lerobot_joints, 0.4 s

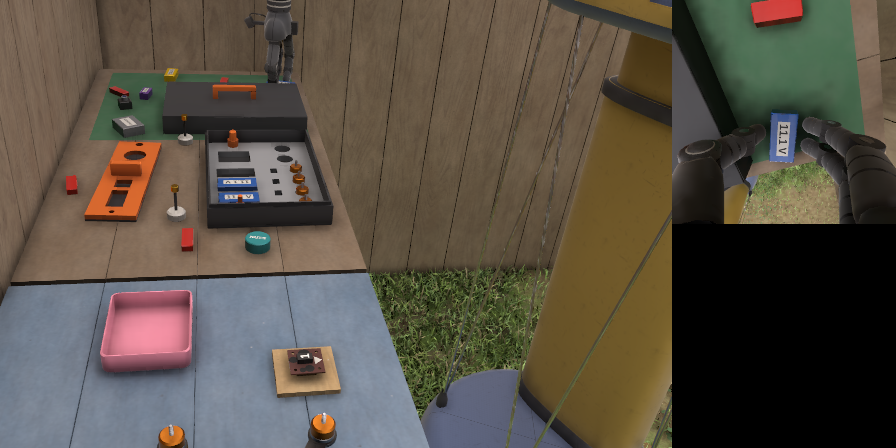R joints 75 100 -124 95 -41 -1 -145, 267 -862 830, -1 0 -100, -66 -75 1, 47, tips 0 -36 177, 15 34 178, -15 34 178. Torso joints 914. Base. Camera 1038 614 1412, -48 -71 -52, -85 52 7
{"j1.pos": 75.1, "j2.pos": 100.2, "j3.pos": -124.4, "j4.pos": 94.7, "j5.pos": -41.5, "j6.pos": -1.2, "j7.pos": -145.2, "grip.pos": 31, "thumb_x.pos": 0.0, "thumb_y.pos": -35.6, "thumb_z.pos": 177.0, "index_x.pos": 15.2, "index_y.pos": 33.7, "index_z.pos": 178.4, "middle_x.pos": -15.2, "middle_y.pos": 34.1, "middle_z.pos": 178.1, "t1.pos": 914.0, "forward.pos": 0.0, "left.pos": 0.0, "turn_left.pos": 0.0}

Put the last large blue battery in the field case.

{"j1.pos": 75.1, "j2.pos": 100.3, "j3.pos": -124.4, "j4.pos": 94.5, "j5.pos": -41.4, "j6.pos": -1.1, "j7.pos": -145.4, "grip.pos": 31, "thumb_x.pos": 0.0, "thumb_y.pos": -35.7, "thumb_z.pos": 176.9, "index_x.pos": 15.2, "index_y.pos": 33.1, "index_z.pos": 178.3, "middle_x.pos": -15.2, "middle_y.pos": 33.7, "middle_z.pos": 178.0, "t1.pos": 914.1, "forward.pos": 0.0, "left.pos": 0.0, "turn_left.pos": 0.0}
